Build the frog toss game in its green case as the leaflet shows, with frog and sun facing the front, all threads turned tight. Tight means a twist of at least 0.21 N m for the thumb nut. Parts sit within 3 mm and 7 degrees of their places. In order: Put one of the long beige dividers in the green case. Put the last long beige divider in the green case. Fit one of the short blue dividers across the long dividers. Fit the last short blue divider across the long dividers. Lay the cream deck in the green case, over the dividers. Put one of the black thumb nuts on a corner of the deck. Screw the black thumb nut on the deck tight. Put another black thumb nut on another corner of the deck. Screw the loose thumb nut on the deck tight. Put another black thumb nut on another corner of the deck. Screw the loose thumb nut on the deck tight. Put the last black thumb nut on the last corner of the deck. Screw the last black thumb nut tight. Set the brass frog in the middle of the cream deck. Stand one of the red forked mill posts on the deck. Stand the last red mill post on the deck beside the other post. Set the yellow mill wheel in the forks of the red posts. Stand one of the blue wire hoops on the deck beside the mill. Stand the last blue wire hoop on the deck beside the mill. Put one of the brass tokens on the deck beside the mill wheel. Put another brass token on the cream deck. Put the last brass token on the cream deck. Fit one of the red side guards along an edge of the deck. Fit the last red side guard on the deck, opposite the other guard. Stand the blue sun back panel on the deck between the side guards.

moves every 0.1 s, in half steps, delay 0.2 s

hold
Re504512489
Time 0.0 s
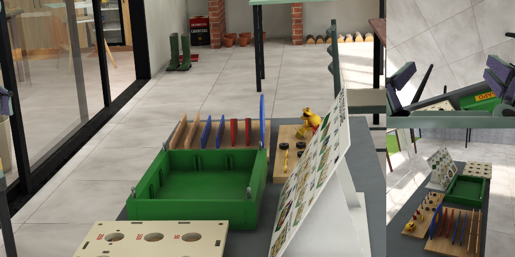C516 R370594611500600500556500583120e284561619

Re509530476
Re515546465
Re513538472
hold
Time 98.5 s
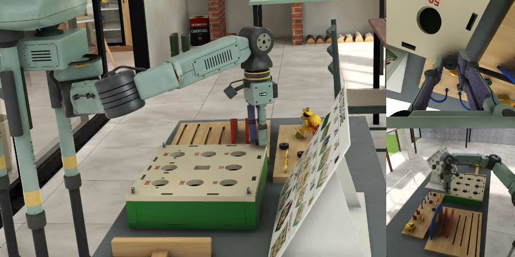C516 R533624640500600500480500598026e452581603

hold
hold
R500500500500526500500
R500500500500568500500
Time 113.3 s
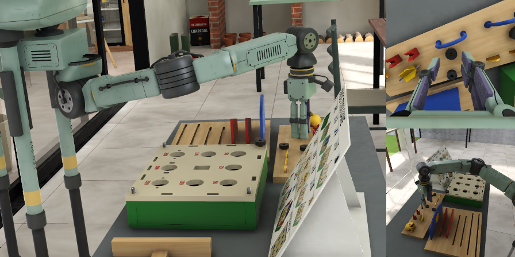C516 R565631668500600500453500412041e484579629

R500504500499498498500
hold
hold
R503514497
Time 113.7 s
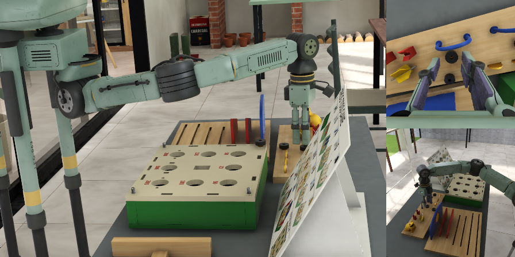C516 R565634668500600500460500408041e484581629

R506526493
R504530494
R501524497
R500514500
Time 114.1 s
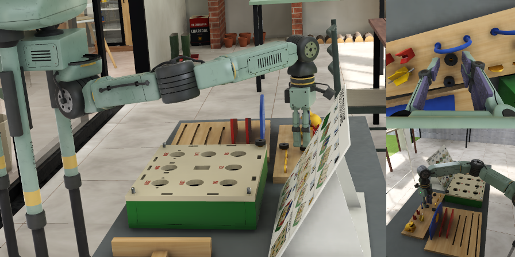C516 R565637667500600500460500408041e484582628

hold
R500500500
R500500500500500500460
R500500500500500500460
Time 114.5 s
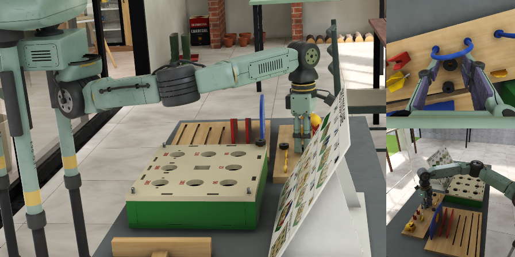C516 R566640667500600500460500408041e484584628

R500500500500500500460
hold
hold
hold
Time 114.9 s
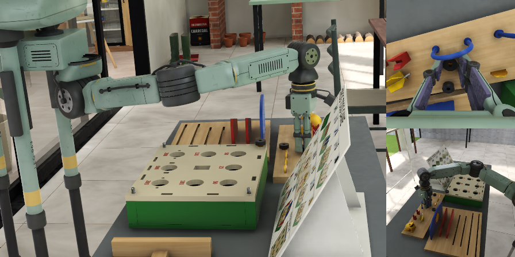C516 R566640667500600500460500408027e484584628

hold
hold
hold
hold
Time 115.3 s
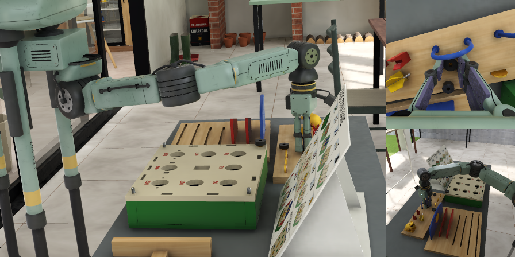C516 R566640667500600500460500408026e484584628

R500480500
R500462500
R500450500
R500456500e501488506
